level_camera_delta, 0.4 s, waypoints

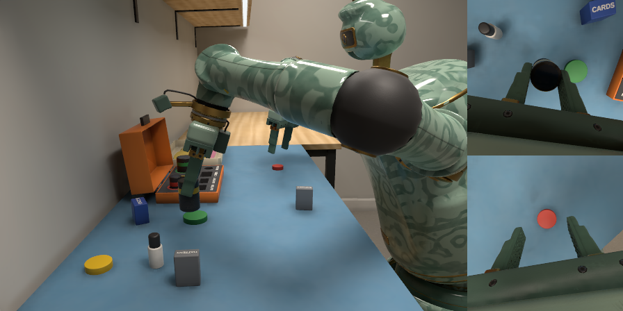R 130 237 1036, -16 98 14, 67 0 75, 60. L -86 204 605, -31 95 0, 2 0 100, 37. Base. Camera 1087, -1 24 97, 100 3 0

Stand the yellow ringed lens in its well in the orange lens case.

R500500500 L468474647500497501485 B500500500
